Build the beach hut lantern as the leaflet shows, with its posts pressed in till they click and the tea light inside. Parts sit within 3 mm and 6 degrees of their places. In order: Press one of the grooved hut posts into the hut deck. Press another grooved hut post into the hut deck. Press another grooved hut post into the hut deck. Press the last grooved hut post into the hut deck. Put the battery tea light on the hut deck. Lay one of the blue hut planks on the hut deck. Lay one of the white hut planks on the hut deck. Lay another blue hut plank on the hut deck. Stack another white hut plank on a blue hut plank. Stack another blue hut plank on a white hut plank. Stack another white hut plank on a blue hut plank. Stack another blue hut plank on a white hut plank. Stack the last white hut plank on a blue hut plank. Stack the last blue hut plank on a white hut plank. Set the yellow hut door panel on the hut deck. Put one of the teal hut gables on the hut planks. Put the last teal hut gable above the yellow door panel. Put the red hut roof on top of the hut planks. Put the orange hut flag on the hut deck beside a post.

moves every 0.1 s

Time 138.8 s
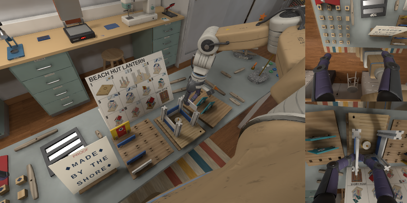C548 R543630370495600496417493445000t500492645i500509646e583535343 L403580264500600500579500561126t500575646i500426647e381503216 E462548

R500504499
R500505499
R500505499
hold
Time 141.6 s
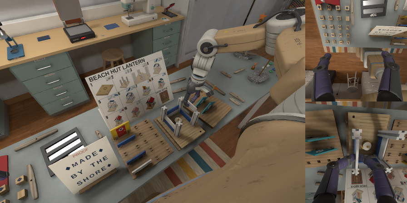C548 R543633370494600495417492445000t500492645i500509646e582536343 L403580264500600500579500561126t500575646i500426647e381503216 E462548

R501506499
R501505499
R500502499
hold
Ri500475486
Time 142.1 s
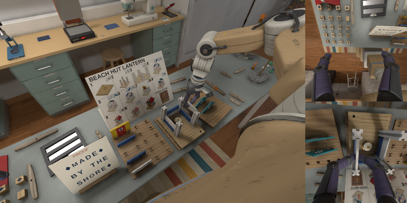C548 R543634370494600495417492445000t500492645i500509646e582537343 L403580264500600500579500561126t500575646i500426647e381503216 E462548

hold
R500506499
R500514499
R500520498
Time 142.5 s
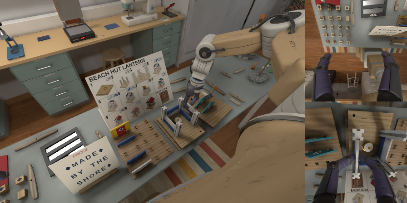C548 R543638370494600495417492445000t500492645i500509646e581538344 L403580264500600500579500561126t500575646i500426647e381503216 E462548

R500523498
R500523499
R500520499
R500516499
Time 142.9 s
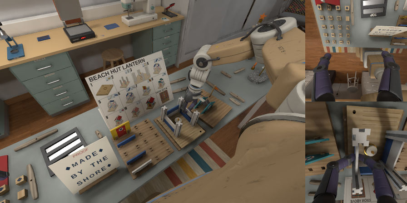C548 R543647370495600494417492445000t500492645i500509646e578542345 L403580264500600500579500561126t500575646i500426647e381503216 E462548

R500510499t500515493i500476487
R500505499t500507497i500488495
R501502499t500499500i500500501
Rt500498500i500502500
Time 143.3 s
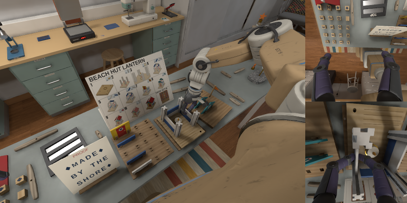C548 R543649370494600495417492445003t500491646i500510647e577544345 L403580264500600500579500561126t500575646i500426647e381503216 E462548

Rt500496500i500504500
Rt500494500i500506499
Rt500494500
Rt500497500i500503500
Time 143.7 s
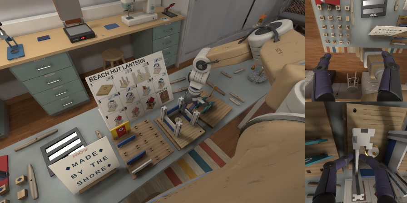C548 R544649370494600495417492445014t500484646i500515646e577544345 L403580264500600500579500561126t500575646i500426647e381503216 E462548

Rt500499500
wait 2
R500484499
R499467498
R495457494500498500500
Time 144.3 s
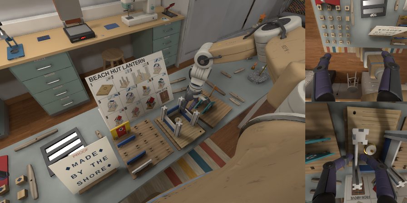C548 R543642370494600495417492445015t500484646i500516646e580541344 L403580264500600500579500561126t500575646i500426647e381503216 E462548

R489455489500495500500e507477498
R478465480500486500500
R467478470501477500500
R462490466501473500500
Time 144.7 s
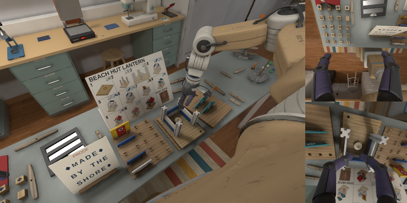C548 R534627362495600495430493429015t500484646i500516646e580534344 L403580264500600500579500561126t500575646i500426647e381503216 E462548

R462496465501472500500
R462501465500471501500
R462506465500471501500e462496510
R462512465501471500500
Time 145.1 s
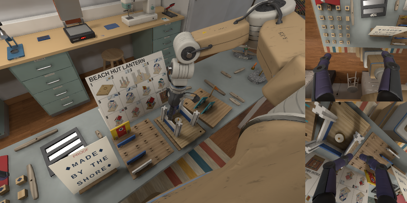C548 R518627347497600495466494406015t500484646i500516646e567532348 L403580264500600500579500561126t500575646i500426647e381503216 E462548

R461516465502471500500
R461519464502471501500
R462519465501471501500
R463519465501471500500
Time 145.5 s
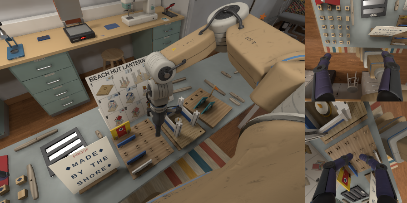C548 R503634334498600497504497400015t500484646i500516646e544537349 L403580264500600500579500561126t500575646i500426647e381503216 E462548

R463519465502472500500
R463519466502473501500e447510484
R466520469502475501500
R475523476502483500500
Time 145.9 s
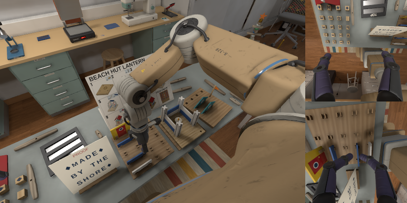C548 R485642318500600499549499413015t500484646i500516646e521542343 L403579263500600500579500561126t500575646i500426647e381503216 E462548

R485524484501491500500
R494515493
hold
R501501500
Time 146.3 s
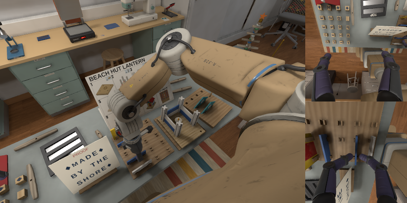C548 R480649314500600500556500417015t500484646i500516646e515547339 L403579263500600500579500561126t500575646i500426647e381503216 E462548

hold
hold
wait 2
R502501500
hold
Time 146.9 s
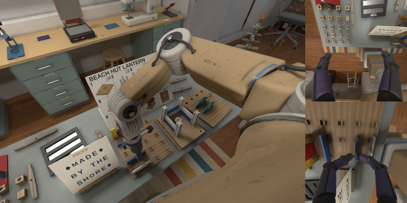C548 R480649315500600500556500417015t500484646i500516646e516547339 L403579263500600500579500561126t500575646i500426647e381503216 E462548

hold
hold
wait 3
R500510499
R500520499t500505500i500495500
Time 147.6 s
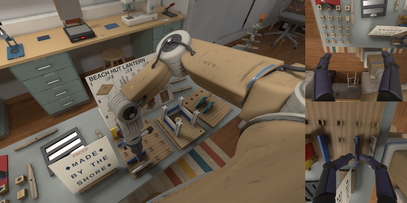C548 R480652315500600500556500417015t500484646i500516646e515548339 L403579263500600500579500561126t500575646i500426647e381503216 E462548

R501523500
R500520500t500505500i500495500
R501512499t500505500i500495500
R501505499t500505500i500495500
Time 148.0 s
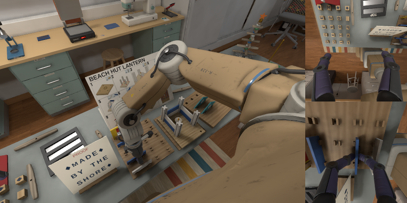C548 R480658315500600500556500417005t500490646i500511647e515554337 L403579263500600500579500561126t500575646i500426647e381503216 E462548

Rt500501500i500499500
Rt500506497i500490495
R501498499t500512494i500481490
R502484500t500517491i500475486
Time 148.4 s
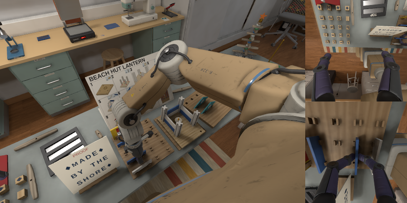C548 R480658315500600500556500417001t500491646i500509646e515554337 L403579263500600500579500561126t500575646i500426647e381503216 E462548

R504470503500502501500
R512466510500509500500
R519470518500518500500
R523477522499524500500e530479516
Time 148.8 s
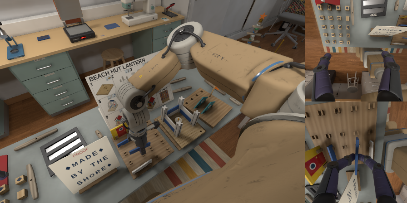C548 R486643320499600500539500408000t500492645i500509646e522545343 L403579263500600500579500561126t500575646i500426647e381503216 E462548

R525482524499528500500
R525485524499529500500
R525486523499529500500
R524486523499529500500
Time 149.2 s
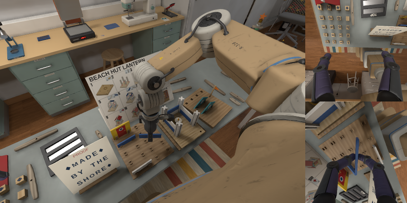C548 R497637331498600499496499400000t500492645i500509646e538539348 L403580263500600500579500561126t500575646i500426647e381503216 E462548

R524485523499529500500
R525486523499528500500
R525486524500529500500
R524486523499528500500
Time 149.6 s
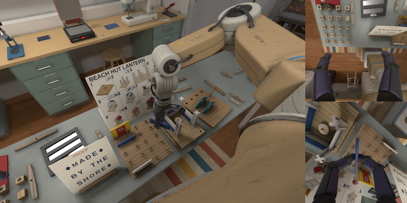C548 R507630341497600499454498411000t500492645i500509646e554536350 L403580263500600500579500561126t500575646i500426647e381503216 E462548

R524486523499529500500
R525489524499529499500e526492497
R523494522499527500500e522492496
R521503519499521500500e518498497
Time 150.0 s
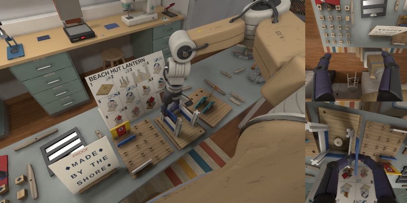C548 R516625351496600498424496435000t500492645i500509646e567532348 L403579263500600500579500561126t500575646i500426647e381503216 E462548

R516511514499513499500e509506499
R509510508500506499500e502506499
Re499501500
hold
